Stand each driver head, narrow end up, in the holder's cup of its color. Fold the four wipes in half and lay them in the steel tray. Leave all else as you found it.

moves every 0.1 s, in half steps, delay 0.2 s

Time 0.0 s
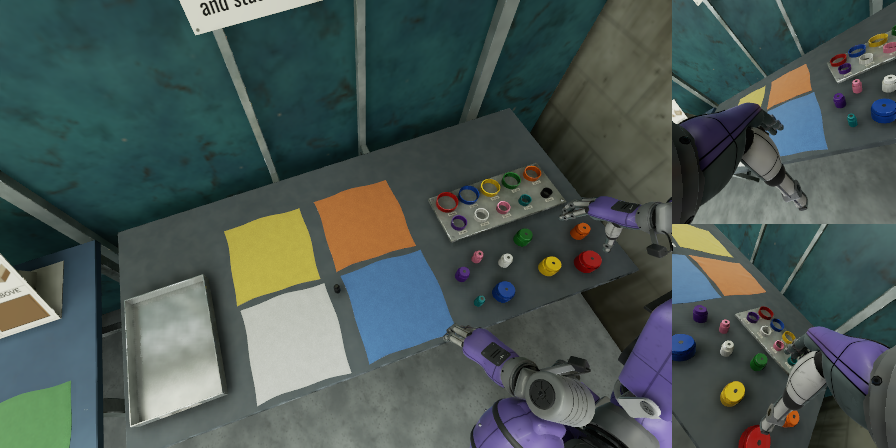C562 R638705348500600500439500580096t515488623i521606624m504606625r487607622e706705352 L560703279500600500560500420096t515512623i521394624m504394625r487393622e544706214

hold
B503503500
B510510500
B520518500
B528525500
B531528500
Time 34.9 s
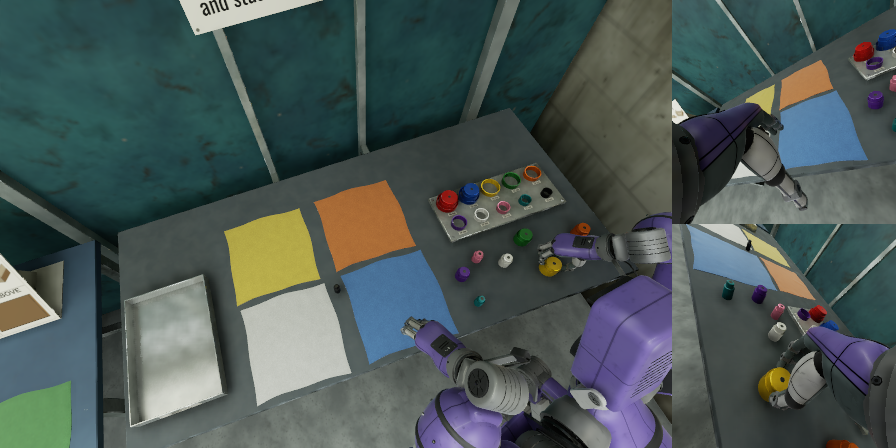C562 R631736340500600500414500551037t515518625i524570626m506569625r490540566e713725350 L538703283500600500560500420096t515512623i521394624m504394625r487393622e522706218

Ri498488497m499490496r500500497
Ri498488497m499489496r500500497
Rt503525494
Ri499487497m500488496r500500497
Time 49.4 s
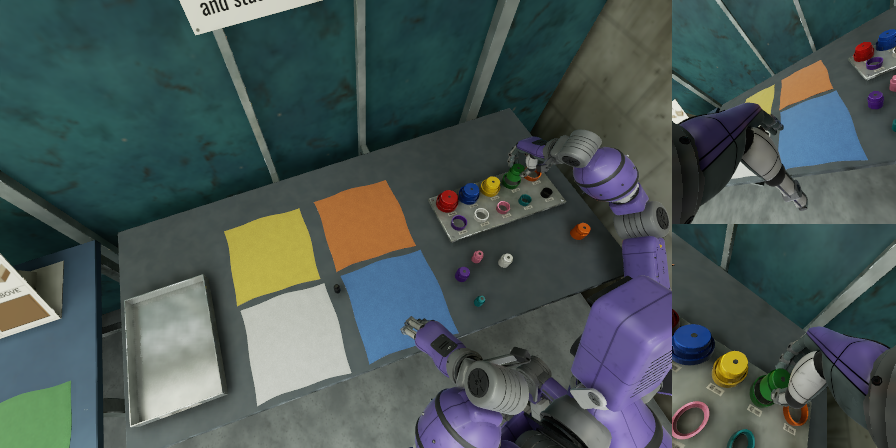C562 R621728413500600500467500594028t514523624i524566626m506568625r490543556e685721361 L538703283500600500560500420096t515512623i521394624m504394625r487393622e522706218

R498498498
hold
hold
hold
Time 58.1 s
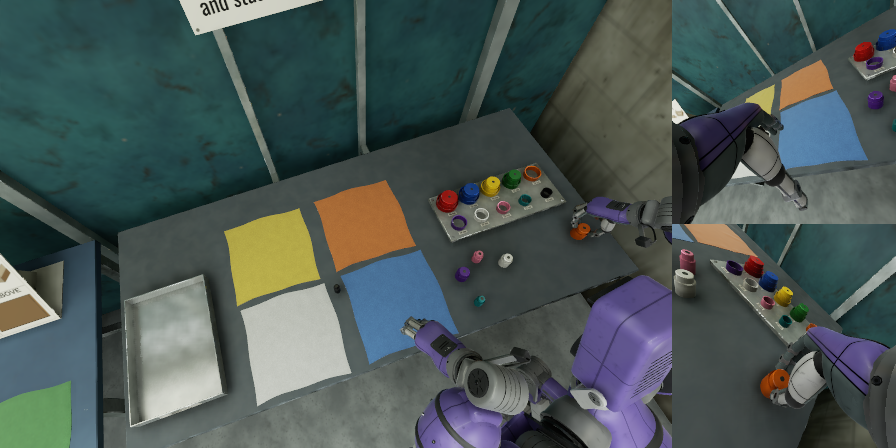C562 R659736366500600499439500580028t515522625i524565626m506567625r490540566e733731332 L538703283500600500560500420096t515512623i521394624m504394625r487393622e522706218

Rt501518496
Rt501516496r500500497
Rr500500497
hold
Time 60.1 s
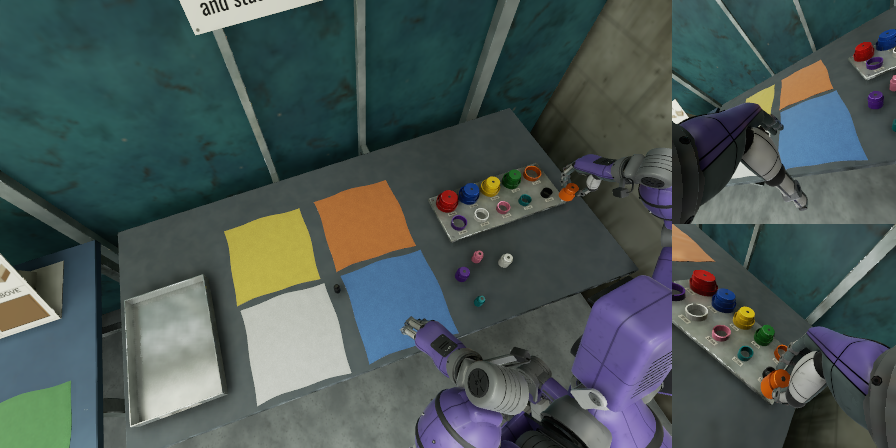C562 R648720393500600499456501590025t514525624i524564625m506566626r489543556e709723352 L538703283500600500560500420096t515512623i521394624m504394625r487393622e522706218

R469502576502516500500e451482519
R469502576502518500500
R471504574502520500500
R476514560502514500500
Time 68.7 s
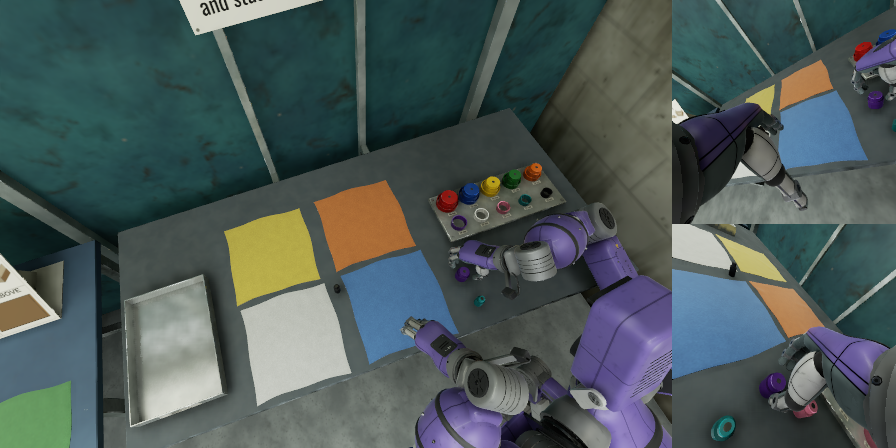C562 R571735336500600500424500565047t515516624i524578625m507578626r490540566e648717358 L538703283500600500560500420096t515512623i521394624m504394625r487393622e522706218

hold
hold
Rt500505500i500495500m500494500
hold
Rt500505500i500495500
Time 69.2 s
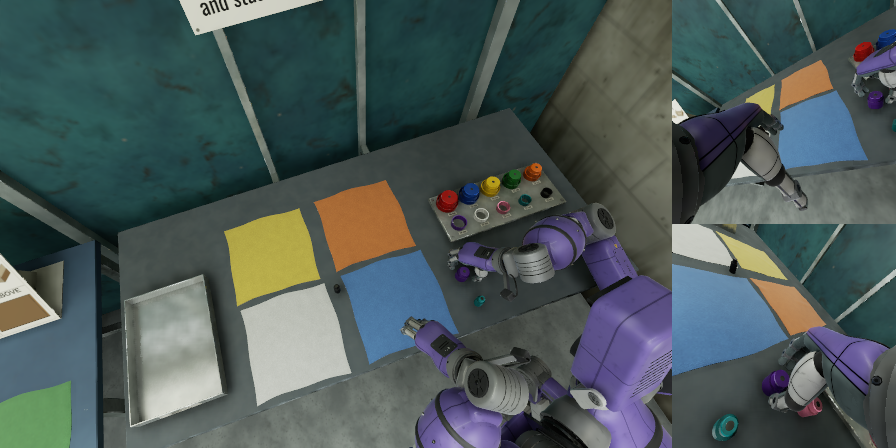C562 R571736337499600500424500565047t515516624i524578625m507578626r490540566e649718359 L538703283500600500560500420096t515512623i521394624m504394625r487393622e522706218

Rt500505500i500495500m500494500
Rt500504500i500495500m500494500
Rt500504500i500495500m500494500
Rt500505500i500495500m500494500
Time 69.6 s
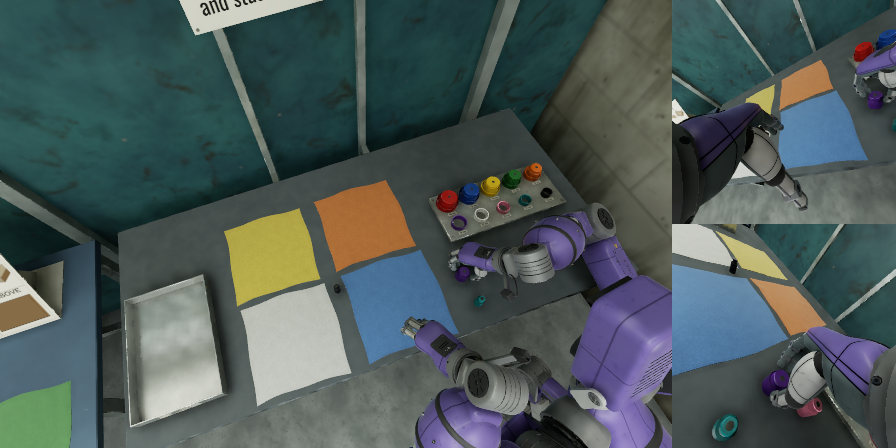C562 R571736336499600500424500565033t515522625i524571625m507570626r490540566e649718359 L538703283500600500560500420096t515512623i521394624m504394625r487393622e522706218

Rt500505500i500495500m500494500
Rt500505500i500495500m500494500
Rt500500499i500495500m499499499
Rt500503499i500499500m499497499
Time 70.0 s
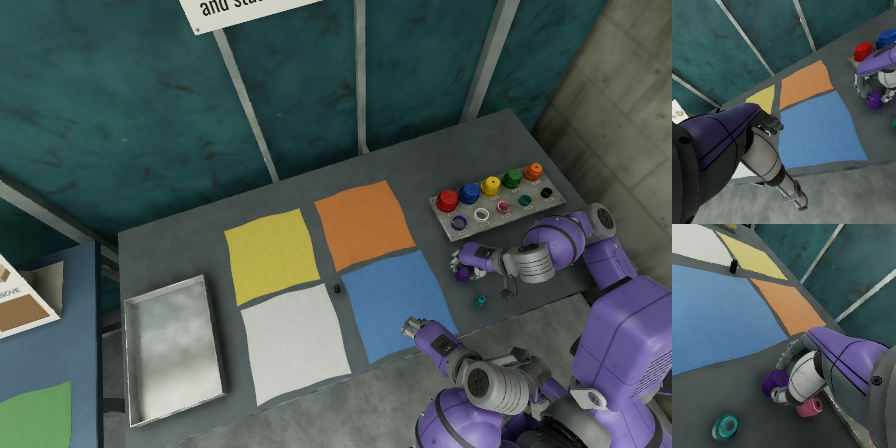C562 R571736336499600500424500565024t515525625i524565625m507564626r490540566e649718359 L538703283500600500560500420096t515512623i521394624m504394625r487393622e522706218

Rt501512497i499496499m499494497r500500499
Rt502521495i499493498m500491497r500500497
Rt502520495
Rt501518495i499493497m500490496r500500497
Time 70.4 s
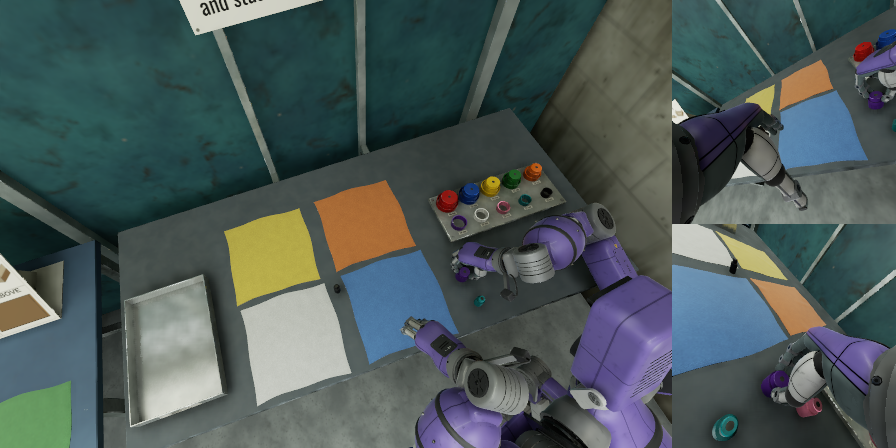C562 R571736336499600500424500565023t515526624i524563626m506563626r490540565e649718359 L538703283500600500560500420096t515512623i521394624m504394625r487393622e522706218

Rt501519494i498491497m499488495r500500497
hold
Rr500500497
Rt502519495r500500497
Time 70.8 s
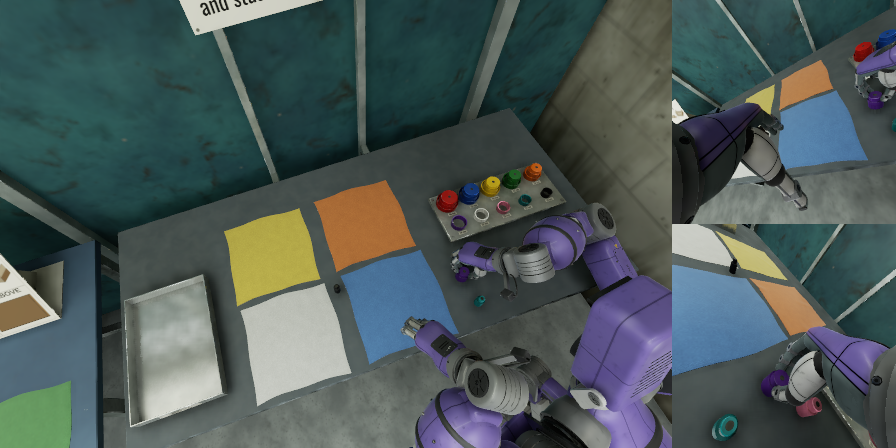C562 R571736337499600500424500565021t515527624i524564625m506564626r490540561e649717359 L538703283500600500560500420096t515512623i521394624m504394625r487393622e522706218

R500496500
R500484500r500501497
R500468500
R500454500
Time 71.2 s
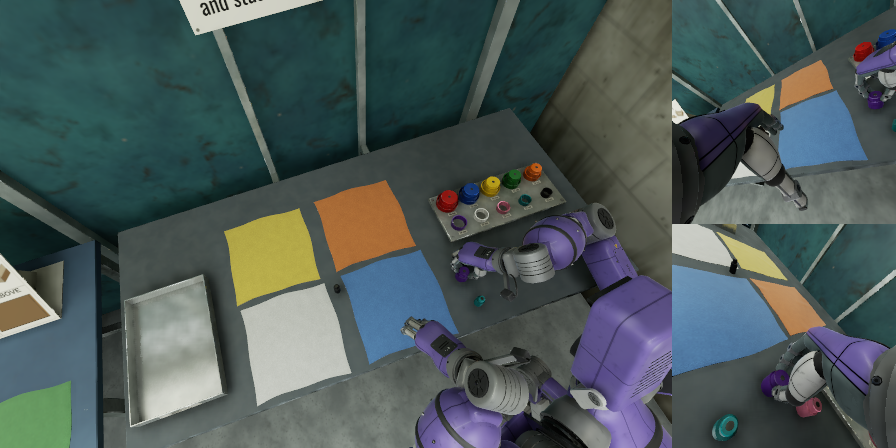C562 R571736336500600500424500565021t515527624i523564625m506564626r490540558e648717358 L538703283500600500560500420096t515512623i521394624m504394625r487393622e522706218

R501444510t502520494i499490497r499501499
R504436526t502523493i499489496m500486494r499502499
R505446546500502500500
R506468566
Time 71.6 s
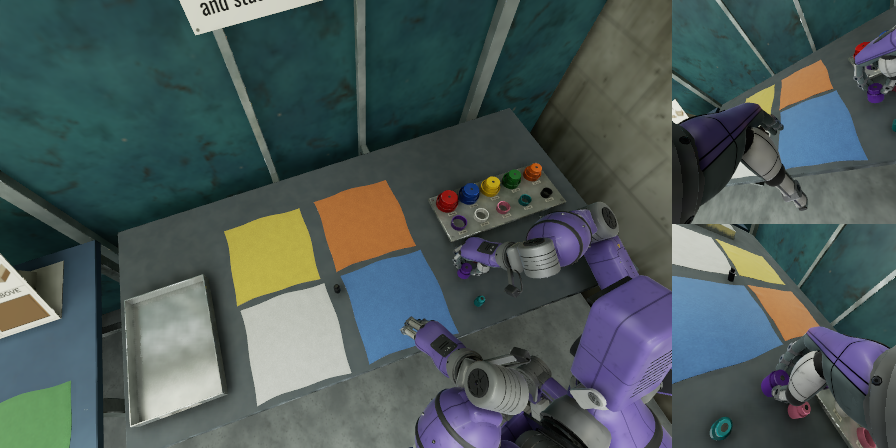C562 R571726338500600500424500565021t515528624i524564625m506564626r490542556e648711357 L538703283500600500560500420096t515512623i521394624m504394625r487393622e522706218

R507488580502504500500
R510496584
R510500582500502500500
R510500584500502500500
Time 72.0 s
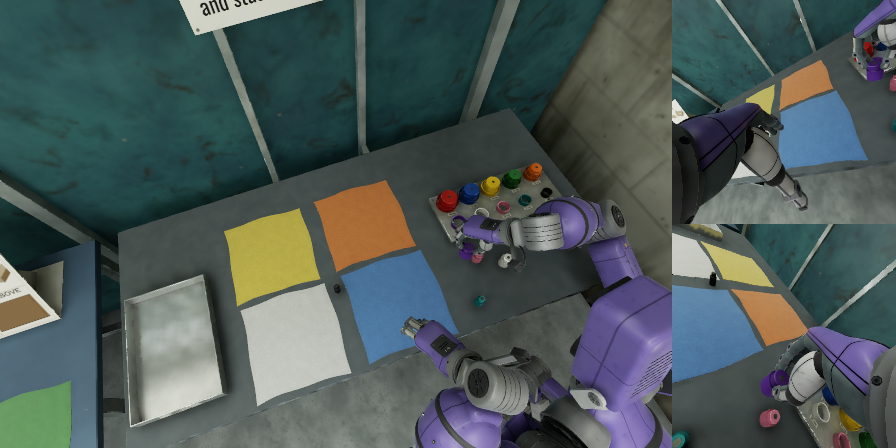C562 R572720351500600500425500566021t515528624i524563625m506564626r489543555e652711358 L538703283500600500560500420096t515512623i521394624m504394625r487393622e522706218

R508502584
R508504582502502500500
R507514570
R505530544500502500500
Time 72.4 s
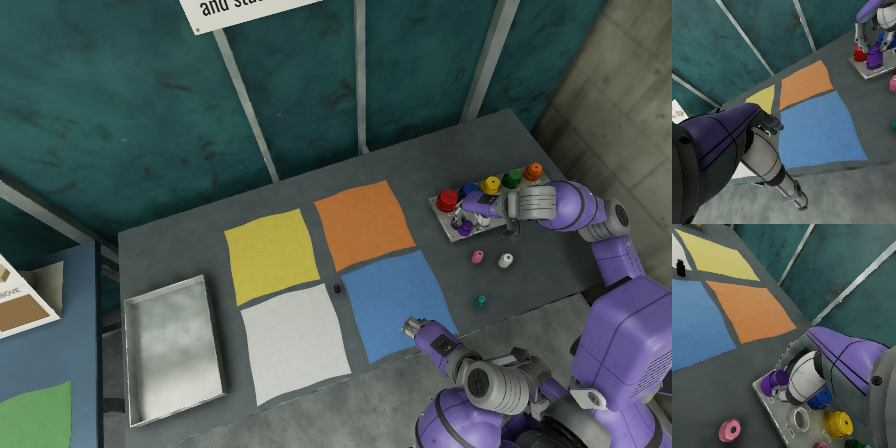C562 R574720369500600500426500567021t515528624i524563625m506564626r489543555e655713359 L538703283500600500560500420096t515512623i521394624m504394625r487393622e522706218

R503540520
R500536506
R500522502
R500510500
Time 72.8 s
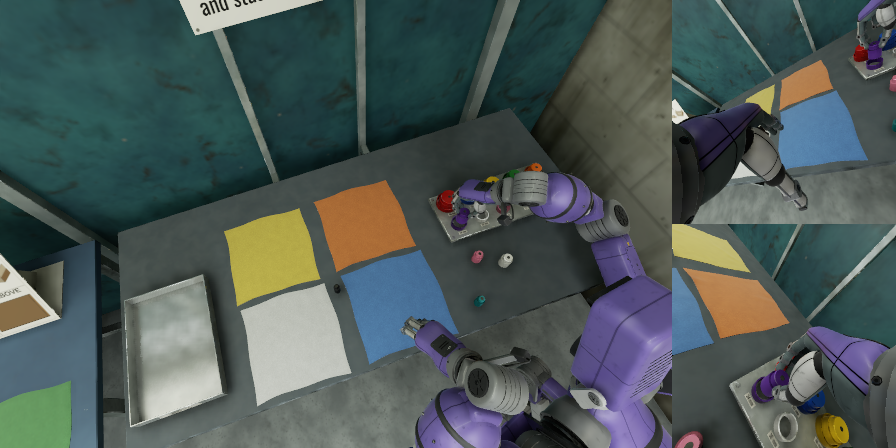C562 R575726377500600500426500568021t515528624i524563625m506564626r489543555e658717361 L538703283500600500560500420096t515512623i521394624m504394625r487393622e522706218

hold
hold
R500500498
R500504498
R500508500
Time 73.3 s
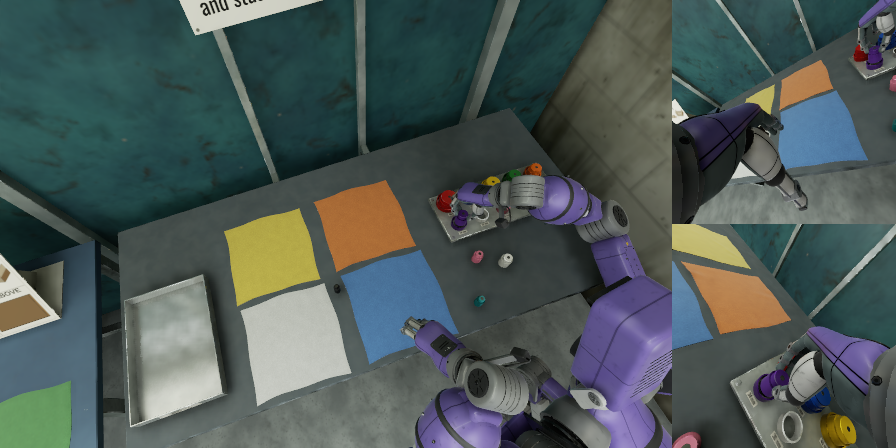C562 R575728377500600500427500568021t515528624i524563625m506564626r489543555e658718361 L538703283500600500560500420096t515512623i521394624m504394625r487393622e522706218

R500510500
R500510500
R500510500
R500510500
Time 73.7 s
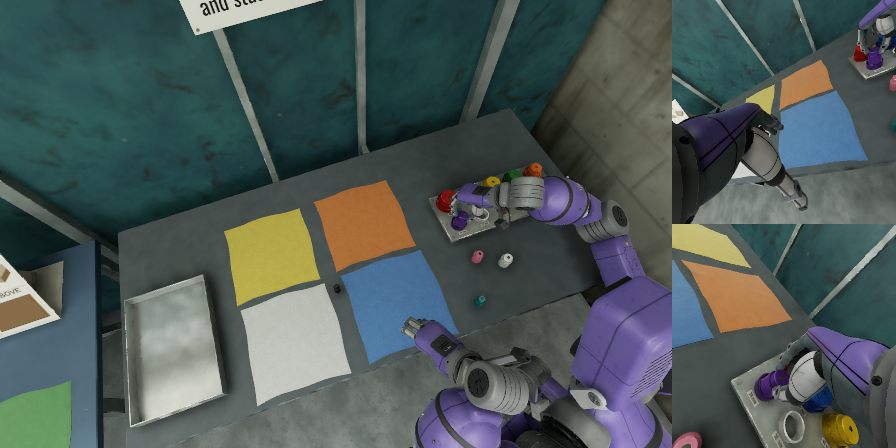C562 R575730377500600500427500568021t515528624i524563625m506564626r489543555e659719361 L538703283500600500560500420096t515512623i521394624m504394625r487393622e522706218

R500512500
R500510500
R502508500
R502508500
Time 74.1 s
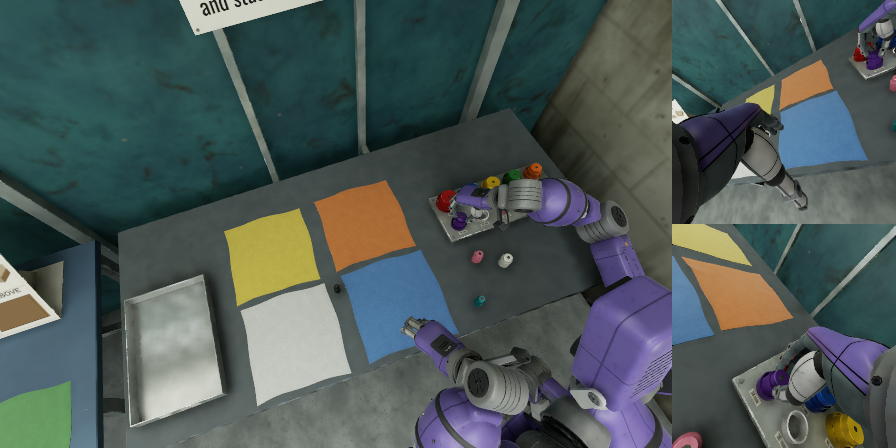C562 R575732377500600500426500568021t514528624i524564625m506564626r489543555e659721362 L538703283500600500560500420096t515512623i521394624m504394625r487393622e522706218

R500508498
R500508500i497488496m500486493
R500508500
R500500500
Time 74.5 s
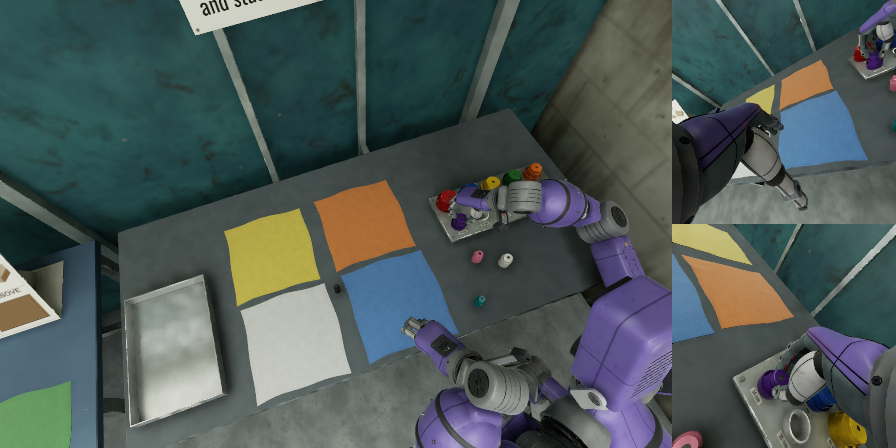C562 R575733377500600500427500568021t515528624i524564625m506564626r489543555e660721362 L538703283500600500560500420096t515512623i521394624m504394625r487393622e522706218

hold
hold
hold
hold
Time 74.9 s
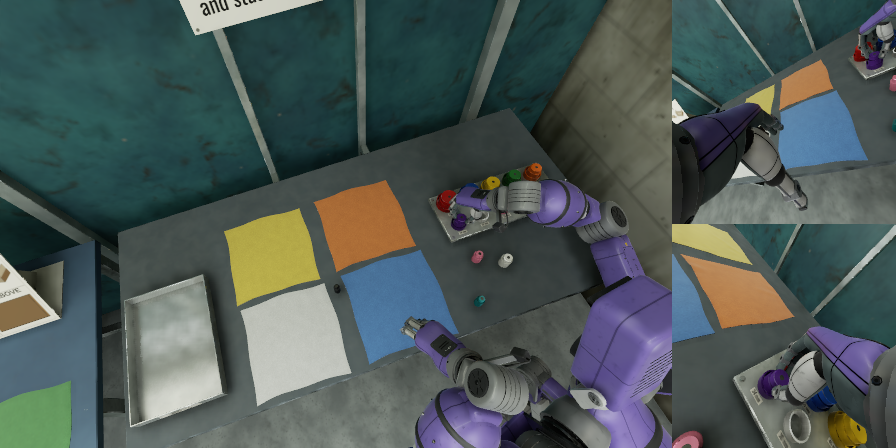C562 R575733377500600500427500568021t515528624i523564625m506564626r489543555e660721362 L538703283500600500560500420096t515512623i521394624m504394625r487393622e522706218

hold
Rt501515496i499492498m500491496
Rt500504499i500498499m500498499
Rt500499500i500501500m500501500
Rt500499500i500502500m500502500
Rt500498500i499502500m500503500
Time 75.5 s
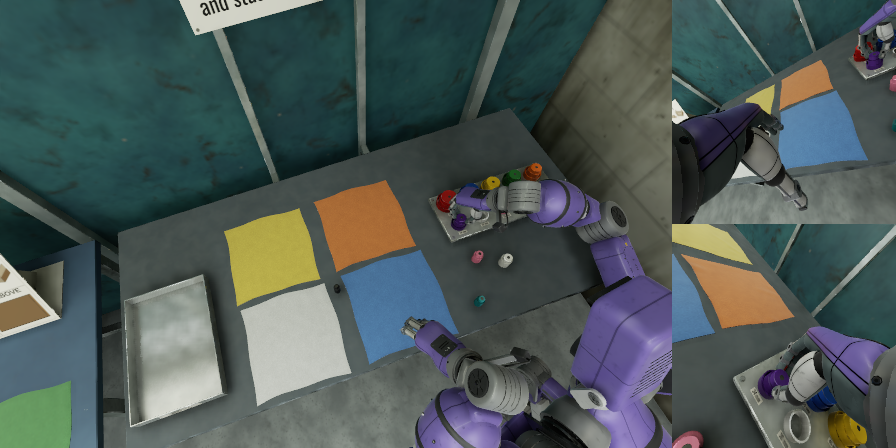C562 R575733377500600500427500568023t515526624i524565625m506564626r489543555e659721362 L538703283500600500560500420096t515512623i521394624m504394625r487393622e522706218

Rt500498500i500502500m500503500
Rt500494500i500506500m500508500r500499502
Rt500494500i500507500m500508500r500499505
Rt501496500
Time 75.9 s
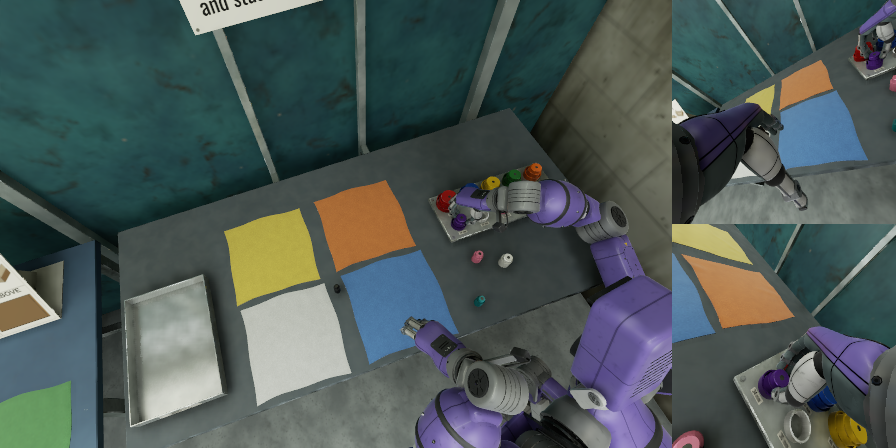C562 R575733377500600500427500568029t514524625i524568625m506568626r489543556e659721362 L538703283500600500560500420096t515512623i521394624m504394625r487393622e522706218

Ri500503500m500502499r500499505
Rr501499505
hold
Rr500499504
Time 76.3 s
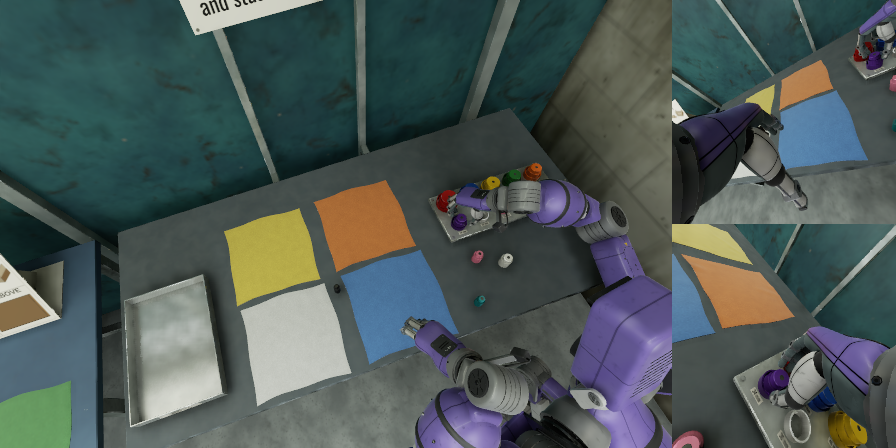C562 R575733377500600500427500568039t515520625i524574625m506574625r490541562e659721362 L538703283500600500560500420096t515512623i521394624m504394625r487393622e522706218

Rr500499502
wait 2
R500488500t500498500i500503500m500502500
R500476500
R504460496i500502500m500502500
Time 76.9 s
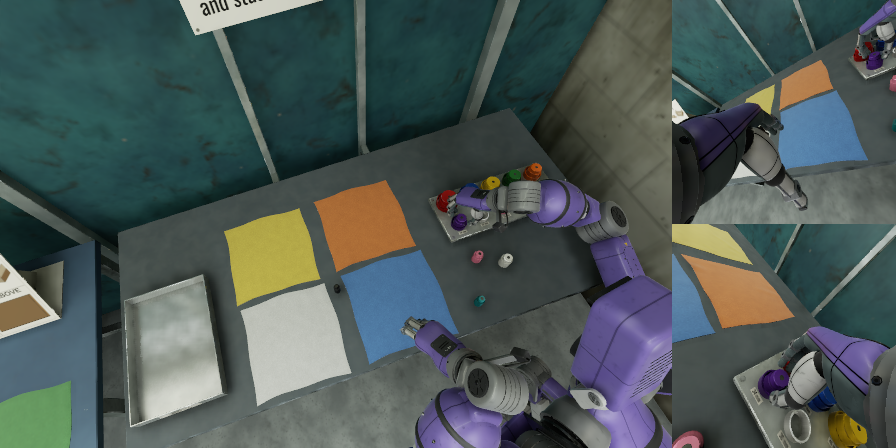C562 R575733377500600500427500568039t515519625i524574625m506574625r490540566e659721362 L538703283500600500560500420096t515512623i521394624m504394625r487393622e522706218

R509454489
R526462468500502500500
R545476449502506500500
R556490438500506500500
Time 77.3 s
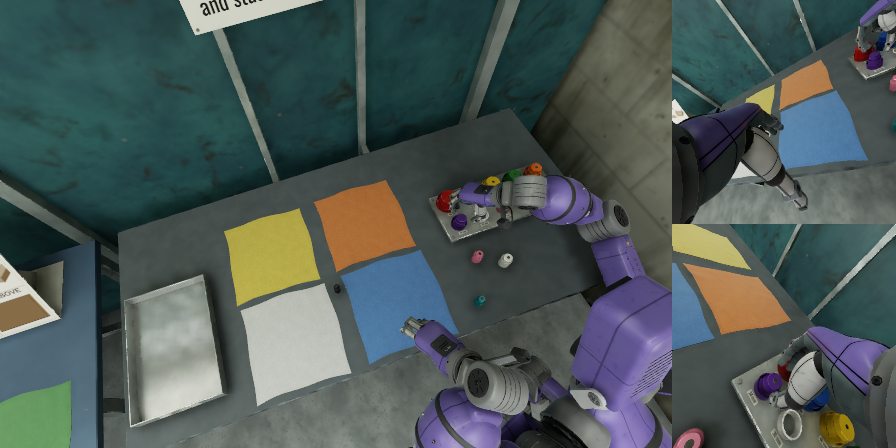C562 R577725375500600500427500568043t515518625i524576625m506576625r490540566e659716361 L538703283500600500560500420096t515512623i521394624m504394625r487393622e522706218

R558496434500506500500
R556502434
R558500434500506500500
R558502434498506498500
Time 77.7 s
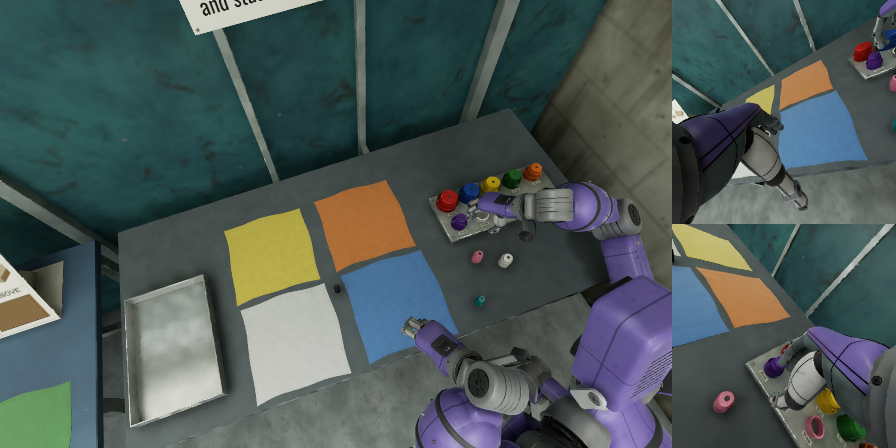C562 R588723362500600501430499571043t515518625i524576625m506576625r490540566e668716361 L538703283500600500560500420096t515512623i521394624m504394625r487393622e522706218

R552506438498506498500
R543520449
R530532464
R517536481e522508501
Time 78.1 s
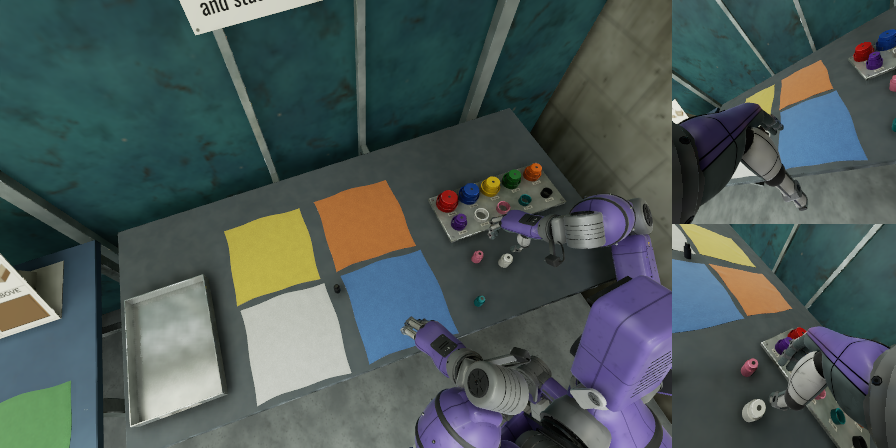C562 R599724349500600501432499574043t515518625i524576625m506576625r490540566e673715361 L538703283500600500560500420096t515512623i521394624m504394625r487393622e522706218

R506530494e518502499
R502516500
R500506500
hold
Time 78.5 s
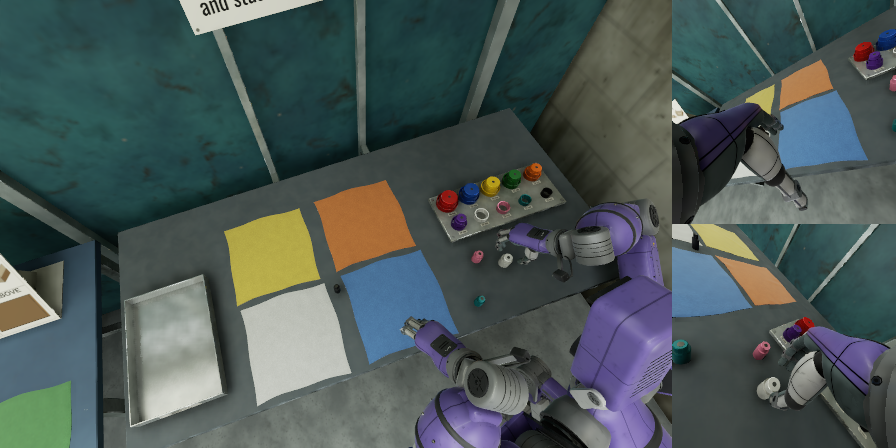C562 R602731346500600501433500574043t515518625i524576625m506576625r490540566e677717361 L538703283500600500560500420096t515512623i521394624m504394625r487393622e522706218

hold
R500506500
R498512500
R498520500
R500522500
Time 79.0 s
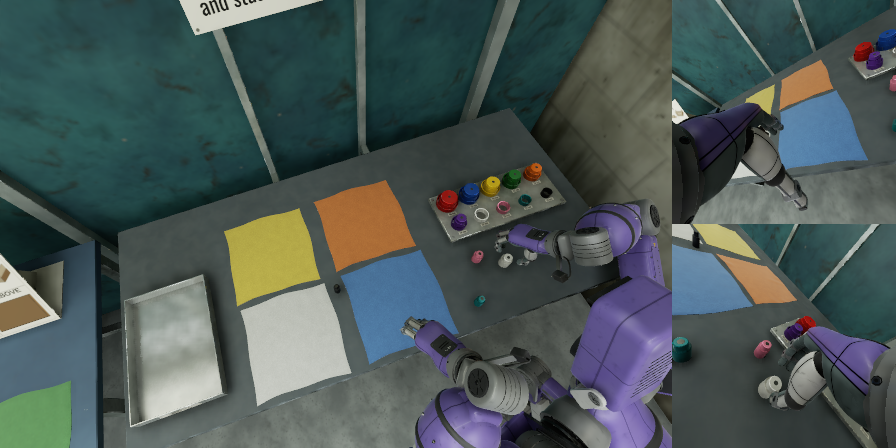C562 R602732346500600500432500574043t515518625i524576625m506576625r490540566e677717361 L538703283500600500560500420096t515512623i521394624m504394625r487393622e522706218

R500520500
R500514500
R500508500
hold
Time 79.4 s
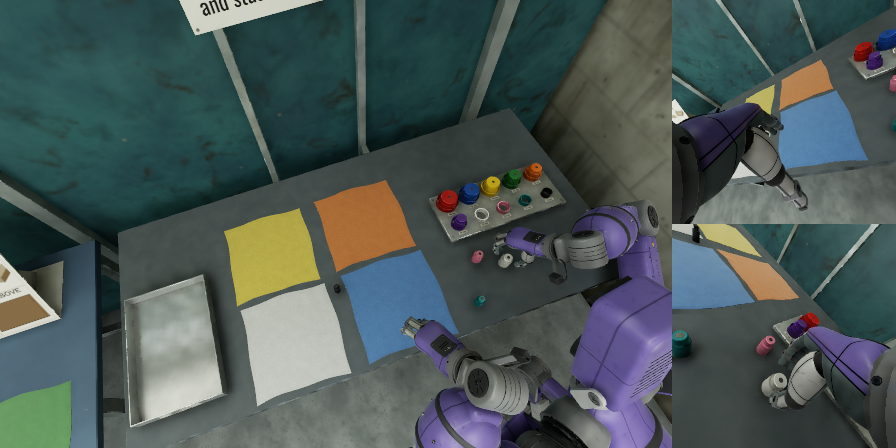C562 R602736346500600500433500574043t515518625i524576625m506576625r490540566e678719362 L538703283500600500560500420096t515512623i521394624m504394625r487393622e522706218

hold
Rt500504500i500498500m500498500
Rt500506500i500495500m500495500
hold
Rt500505500i500495500m500495500
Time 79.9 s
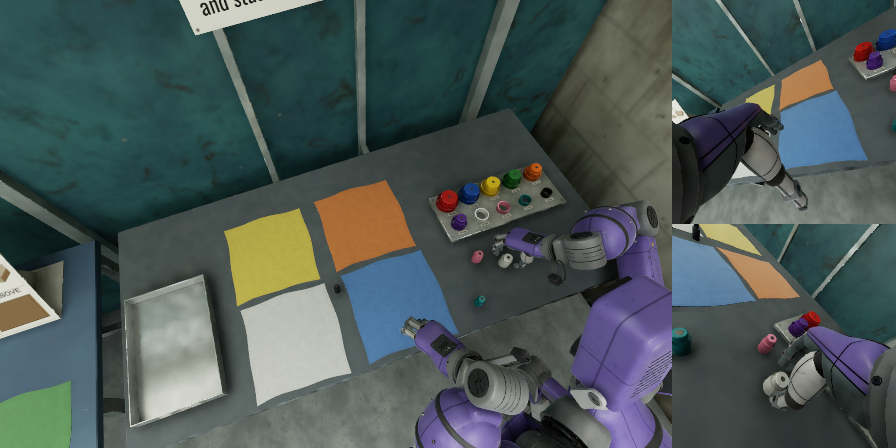C562 R602736346500600500432500574039t515521625i524574625m506574625r490540566e678720362 L538703283500600500560500420096t515512623i521394624m504394625r487393622e522706218

Rt500504500i500496500m500495500
Rt500504500i500496500
Rt500504500i500496500m500495500
Rt500505500i500496500m500495500
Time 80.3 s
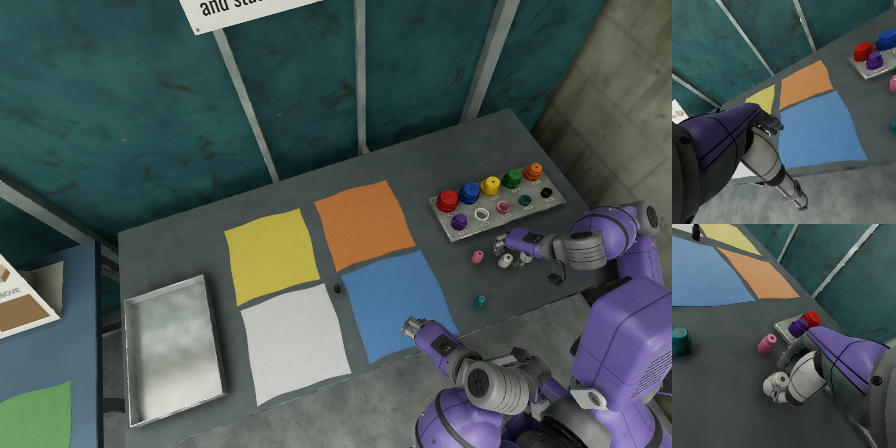C562 R602736346500600500432500574027t515526625i524569625m506568625r490540566e678720362 L538703283500600500560500420096t515512623i521394624m504394625r487393622e522706218

Rt500505500i500496500
Rt500505500i500496500m500495500
Rt499500500i500495500m500499500
Ri500495500m500500499
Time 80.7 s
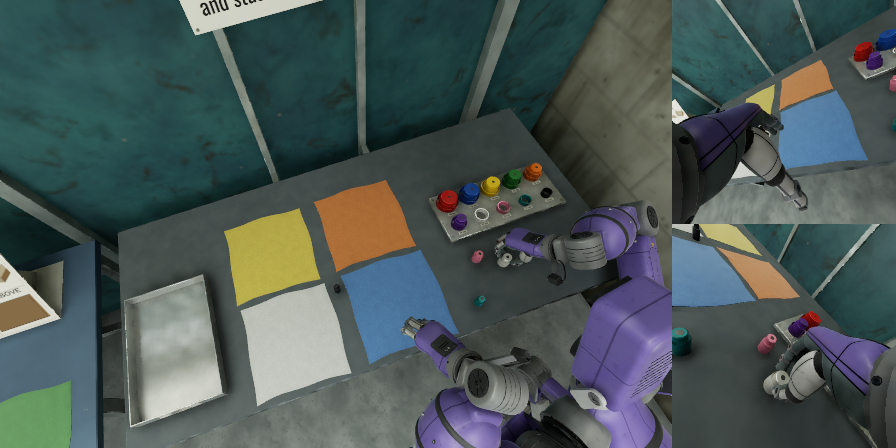C562 R602736346500600500432500574020t516529625i524564625m506564626r490540566e678720362 L538703283500600500560500420096t515512623i521394624m504394625r487393622e522706218

Rt500510497i499497499m500496498
Rt502520494i499495498m500492497r500500497
Rt502516495i499497498m500494498
Rt502516495i499494498m499492497r500500497
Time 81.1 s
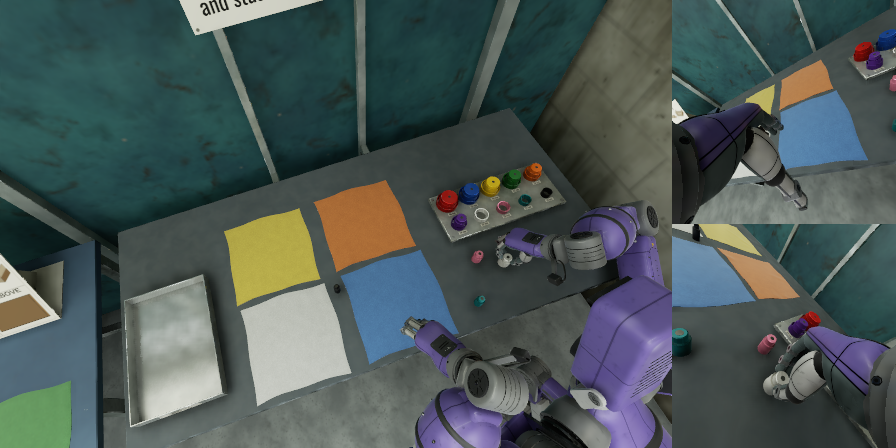C562 R602736346500600500432500574018t515530624i524563625m506564625r490540565e678720362 L538703283500600500560500420096t515512623i521394624m504394625r487393622e522706218

Rt502516495m499490496r500500497
Ri499492498
Rt502515496r500500497
R498500500r500501497
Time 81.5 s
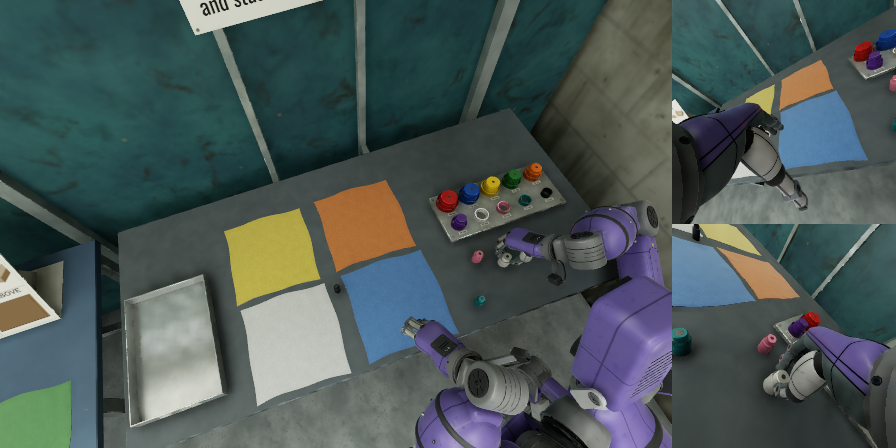C562 R602736346500600500432500574017t515532624i524564625m506565626r490540561e678720362 L538703283500600500560500420096t515512623i521394624m504394625r487393622e522706218

R498490500
R500478500r500501497
R500462500
R500452502
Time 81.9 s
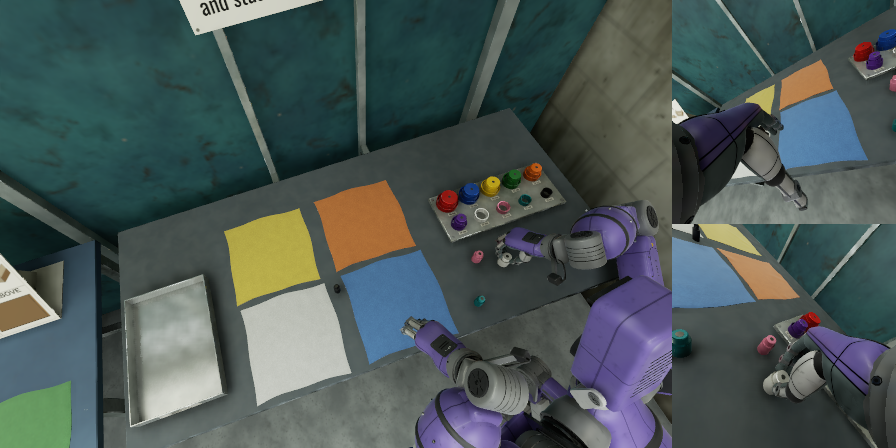C562 R602734346500600500432500574017t516532624i524563625m506564626r490541558e677719362 L538703283500600500560500420096t515512623i521394624m504394625r487393622e522706218

R497440512500502500500t501517494i498491497m500489495r500501499
R492438527t502520493i498490497m500488495
R487454549500506500500t502522492i498489496m500487494r500502499
R484476565500512500500
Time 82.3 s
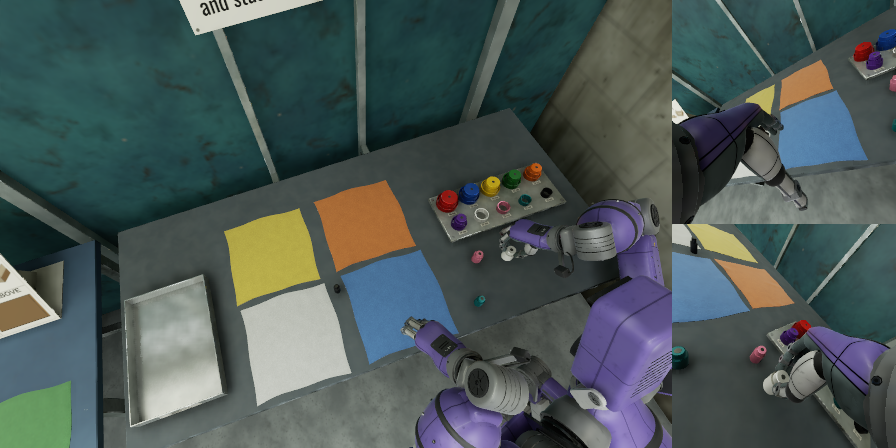C562 R601723348500600500433500574017t515532624i524563625m506564626r490542556e675713360 L538703283500600500560500420096t515512623i521394624m504394625r487393622e522706218

R481492575500514500500m500486494
R479498578502512502500
R479500578502512502500
R481502575502512500500
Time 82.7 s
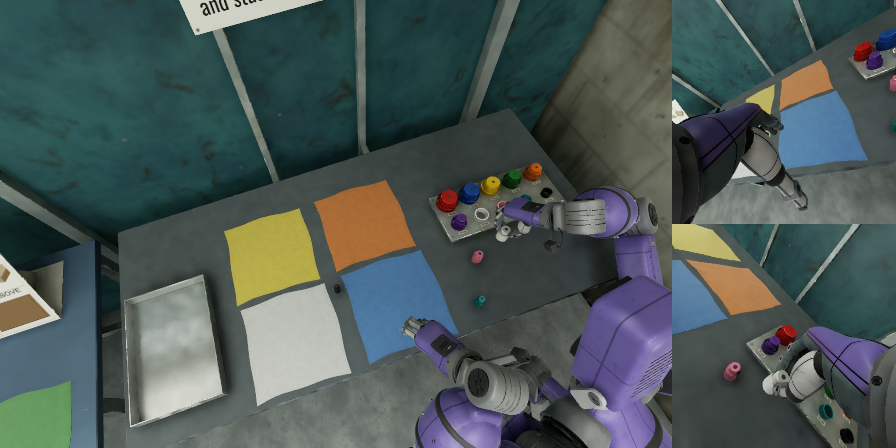C562 R597720363500600500439500579016t515532624i524563625m507564626r490544556e672713361 L538703283500600500560500420096t515512623i521394624m504394625r487393622e522706218

R481504575500512500500
R481508573500510502500
R487524551
R492538525502502502500
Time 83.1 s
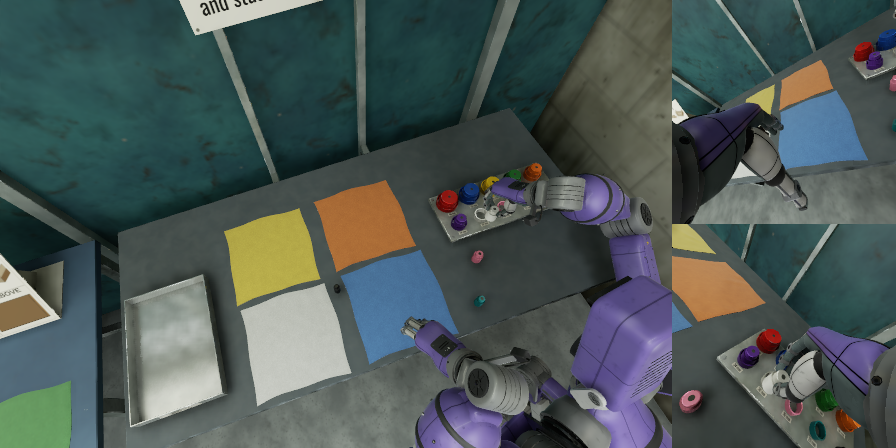C562 R593721378500600499446501584016t515532624i524563625m507564626r490544556e669714361 L538703283500600500560500420096t515512623i521394624m504394625r487393622e522706218

R497538510502502500500
R500530502
R500516500
hold
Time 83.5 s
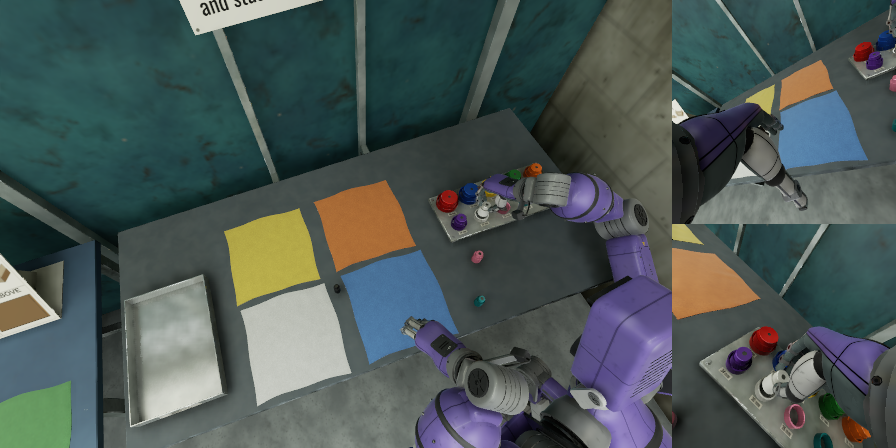C562 R592728382500600500447500585016t515532624i524563625m507564626r490544556e670718362 L538703283500600500560500420096t515512623i521394624m504394625r487393622e522706218

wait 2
R500502500t503521493m499485493
R502504500
R502508502
R502510502
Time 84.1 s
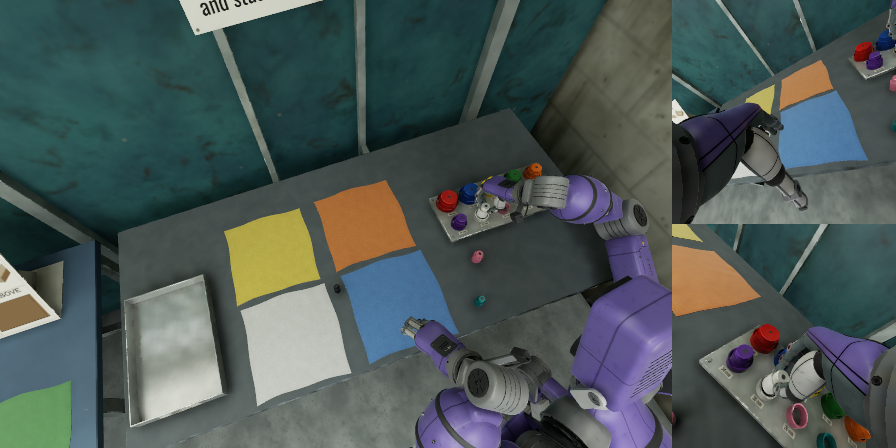C562 R592729382500600500447500585016t515532624i524563625m506564626r490544556e671719362 L538703283500600500560500420096t515512623i521394624m504394625r487393622e522706218

R500510502
R500510500
R500510500
R500510500
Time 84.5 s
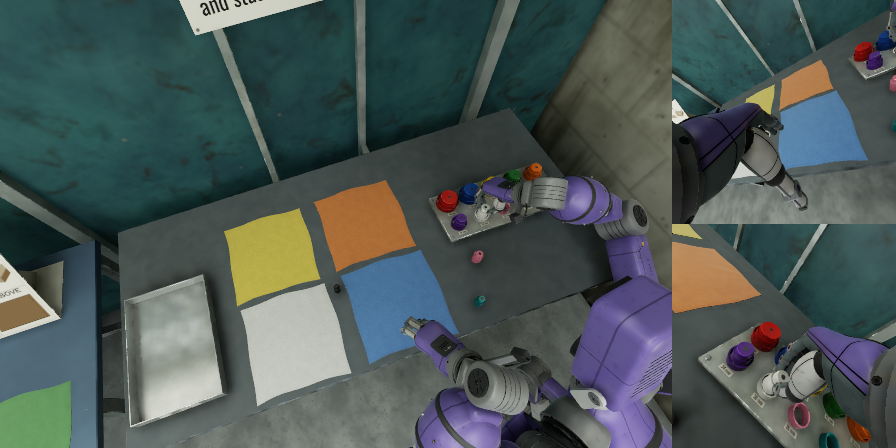C562 R593731382500600500447500585016t516532624i524563625m506564626r490544556e671720362 L538703283500600500560500420096t515512623i521394624m504394625r487393622e522706218

R500510500
R500510500
R500508500
R500508500
